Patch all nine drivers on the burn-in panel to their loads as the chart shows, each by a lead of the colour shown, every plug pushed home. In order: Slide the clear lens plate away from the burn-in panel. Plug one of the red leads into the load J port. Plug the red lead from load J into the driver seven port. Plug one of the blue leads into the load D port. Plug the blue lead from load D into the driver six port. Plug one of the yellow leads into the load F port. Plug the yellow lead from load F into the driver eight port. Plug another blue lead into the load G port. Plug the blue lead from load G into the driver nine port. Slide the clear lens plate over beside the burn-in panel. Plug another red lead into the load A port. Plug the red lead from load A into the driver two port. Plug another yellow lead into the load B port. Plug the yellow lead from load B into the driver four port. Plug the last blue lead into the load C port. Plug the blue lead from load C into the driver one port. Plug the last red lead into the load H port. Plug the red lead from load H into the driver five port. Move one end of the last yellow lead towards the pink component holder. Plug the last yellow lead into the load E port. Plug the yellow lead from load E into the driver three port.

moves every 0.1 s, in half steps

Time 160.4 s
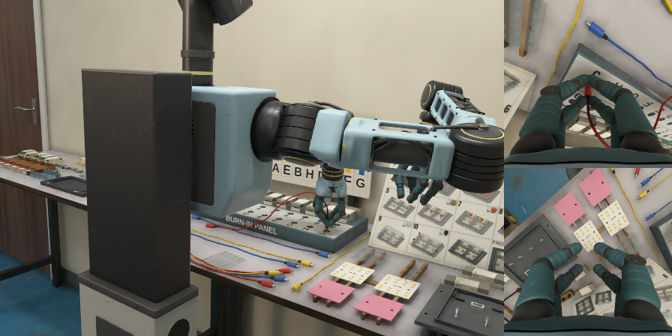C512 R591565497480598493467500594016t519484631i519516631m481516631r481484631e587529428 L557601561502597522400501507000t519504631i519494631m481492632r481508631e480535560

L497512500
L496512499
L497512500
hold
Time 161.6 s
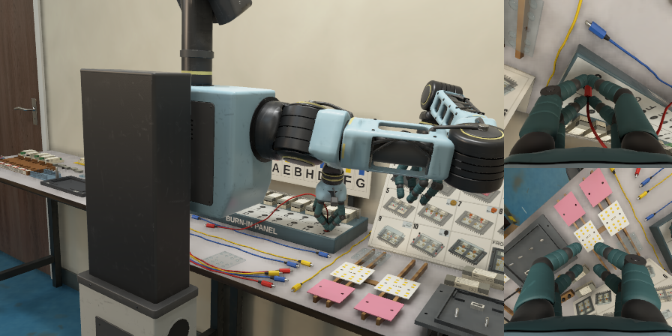C512 R591565497480598493467500594016t519484631i519516631m481516631r481484631e587529428 L557604561502597523400501507000t519504631i519494631m481492631r481508631e481537559

L496506499
L496498499
hold
L497498500
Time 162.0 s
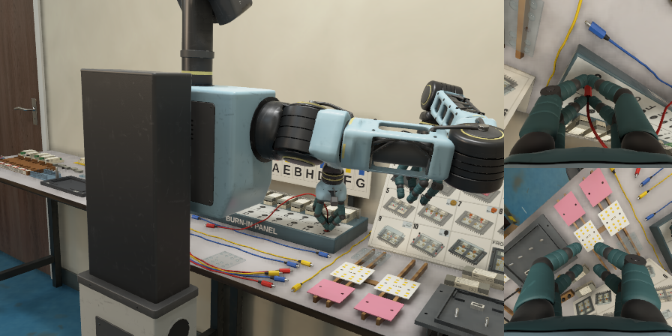C512 R591565497480598493467500594016t519484631i519516631m481516631r481484631e587529428 L557604561502597523400501507000t519504631i519494631m481492631r481508631e481537559

hold
hold
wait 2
Lt500479487i500533476m500533477r500467478
Lt500491494i500518489m500519489r500482490
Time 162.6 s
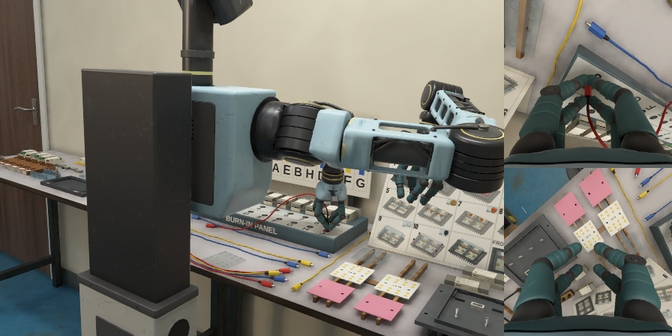C512 R591565497480598493467500594016t519484631i519516631m481516631r481484631e587529428 L557604561502597522400501507000t519504631i519494631m481492631r481508631e481537559

Lt500507499i500497498m500499498r500501498
Lt500512501i500490500m500492500r500508500
Lt500510501m500492500r500508500
Li500492501m500492500r500508501
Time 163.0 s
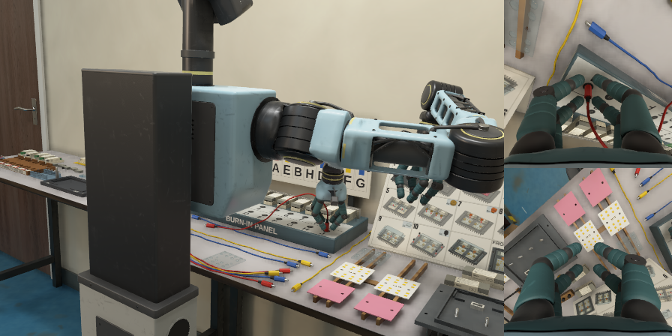C512 R591565497480598493467500594016t519484631i519516631m481516631r481484631e587529428 L557604561502597522400501507012t519515631i519486631m481485631r481515631e481537559

Lm500497500r500503500
hold
L496488499m500501500r500499500
L496468499
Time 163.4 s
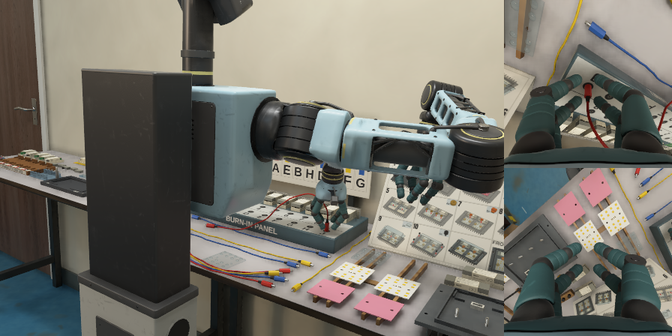C512 R591565497480598493467500594016t519484631i519516631m481516631r481484631e587529428 L557603561502597522400501507016t519516631i519484631m481483631r481517631e480537559

L497436498
L497400498e504448508
L492378501
L479374505499504502500
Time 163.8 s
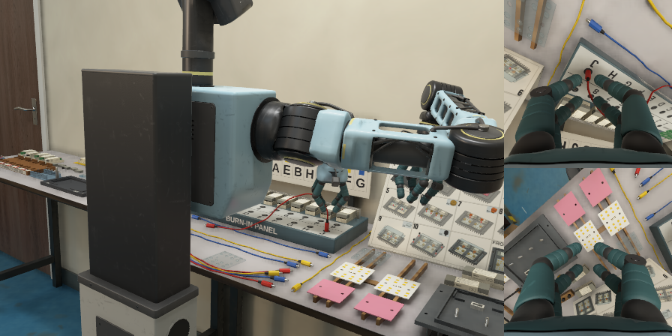C512 R591565497480598493467500594016t519484631i519516631m481516631r481484631e587529428 L556588561503597522400501507016t519516631i519484631m481484631r481516631e480530561

L451396516496510502500
L412434533492518504500
L376470548488524506500e390488593
L350496559485528507500e365502597
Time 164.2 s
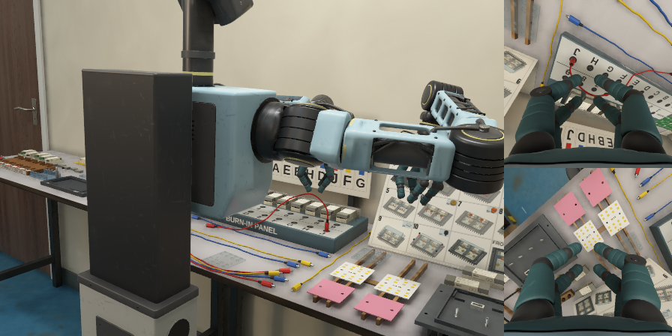C512 R591565497480598493467500594016t519484631i519516631m481516631r481484631e587530428 L544578566503598518401500516016t519516631i519484631m481484631r481516631e470524572

L338510563484530508500e351510587
L333516564483532510500e344514572
L331518563483534510500e340514554
L331518563483534510500e337512537
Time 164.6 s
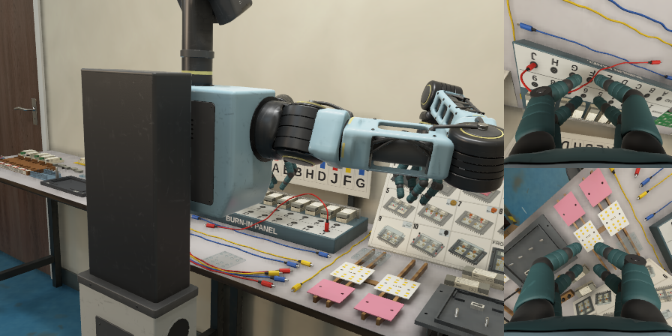C512 R591565497480598493467500594016t519484631i519516631m481516631r481484631e587529428 L518580576502599510406499534016t519516631i519484631m481484631r481516631e445526585

L330518564481534509500e340512520
L331518565481534509500e339510504
L338524563483532510500
L352534558484530508500
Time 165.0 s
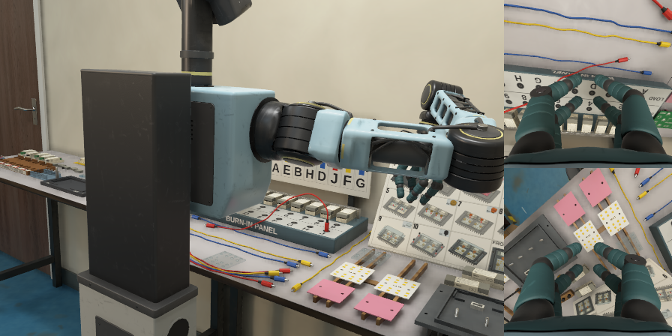C512 R591565497480598493467500594016t519484631i519516631m481516631r481484631e587529428 L492583586500600501414499550016t519516631i519484631m481484631r481516631e419527587

L379558543487524508500
L417586529491516506500
L453608513
L478616504499504502500
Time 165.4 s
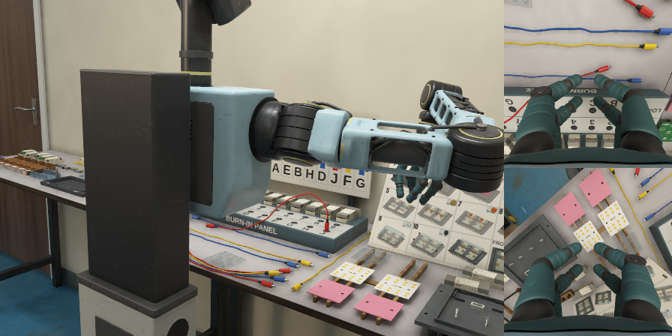C512 R591565497480598493467500594016t519484631i519516631m481516631r481484631e587529428 L480597591497600495418500558016t519516631i519484631m481484631r481516631e406531584

L490608500
L494594498e510526500
L497578498
L497568498
